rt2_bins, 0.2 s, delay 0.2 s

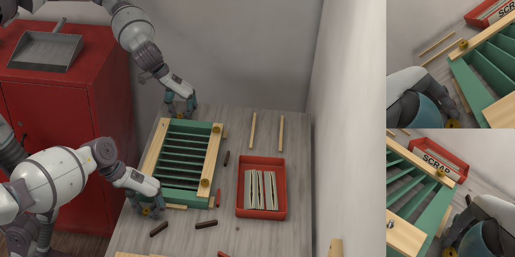R 595 -178 20, 0 0 -100, 100 8 0, 17, tips 21 37 153, 34 74 155, 9 75 154. L 573 297 20, 0 0 -100, -100 -7 0, 17, tips 21 -35 154, 34 -73 155, 8 -72 154. Base. Camera 986 -1156 1167, -19 76 -63, 97 24 -1

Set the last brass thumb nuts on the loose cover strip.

0 128 128 139 128 128 128 252 128 128 128 128 128 128 128 128 128 128 128 140 128 128 128 250 128 128 128 128 128 128 128 128 128 128 128 128
